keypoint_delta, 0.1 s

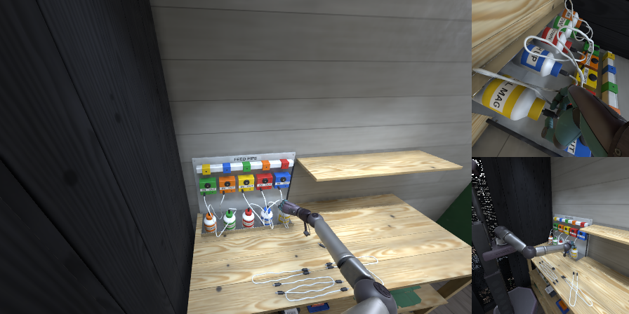R 327 762 763, 13 34 93, -99 3 13, 7, tips 18 31 106, 18 63 108, 6 43 74, -10 41 63, -22 39 59. Base. Camera 926, 0 47 88, 100 0 0

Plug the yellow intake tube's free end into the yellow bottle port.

R501485506504517493495516494t500501500i500501500m500501500r500500502l501500500 B500500500
